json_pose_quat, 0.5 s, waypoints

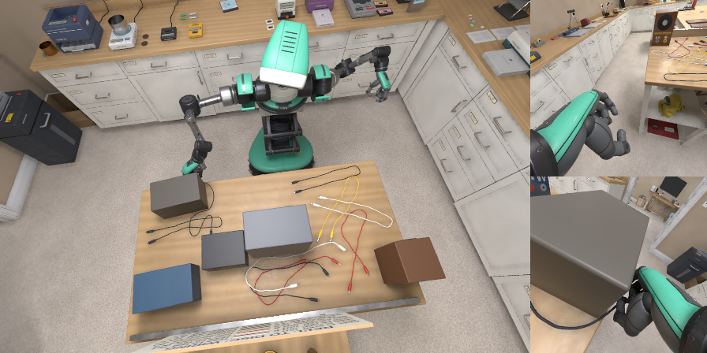R 550 -508 27, 23 4 -97, 16 -99 0, 0, tips 13 36 105, 19 56 108, 7 45 62, -10 43 56, -22 42 51. L 253 452 131, 27 -39 -88, -82 -57 1, 17, tips 17 -24 107, 17 -69 108, 6 -43 74, -10 -40 66, -21 -40 59. Base. Camera 1086 -149 1110, -43 0 -90, 10 99 -5
{"right": {"position": [0.550, -0.508, 0.027], "rotation": [0.010, -0.990, -0.079, -0.117], "gripper": 0.000, "thumb": [0.013, 0.036, 0.105], "index": [0.019, 0.056, 0.108], "middle": [0.007, 0.045, 0.062], "ring": [-0.010, 0.043, 0.056], "little": [-0.022, 0.042, 0.051]}, "left": {"position": [0.253, 0.452, 0.131], "rotation": [0.117, 0.860, -0.447, 0.215], "gripper": 0.017, "thumb": [0.017, -0.024, 0.107], "index": [0.017, -0.069, 0.108], "middle": [0.006, -0.043, 0.074], "ring": [-0.010, -0.040, 0.066], "little": [-0.021, -0.040, 0.059]}, "base": [0.000, 0.000, 0.000]}

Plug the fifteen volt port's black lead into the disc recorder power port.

{"right": {"position": [0.552, -0.507, 0.026], "rotation": [0.013, -0.990, -0.087, -0.114], "thumb": [0.020, 0.057, 0.091], "index": [0.024, 0.034, 0.091], "ring": [-0.010, 0.044, 0.055], "little": [-0.021, 0.042, 0.051]}, "left": {"position": [0.255, 0.452, 0.131], "rotation": [0.118, 0.860, -0.447, 0.214], "gripper": 0.018, "thumb": [0.017, -0.024, 0.106], "ring": [-0.010, -0.040, 0.067]}, "base": [0.000, 0.000, 0.001]}
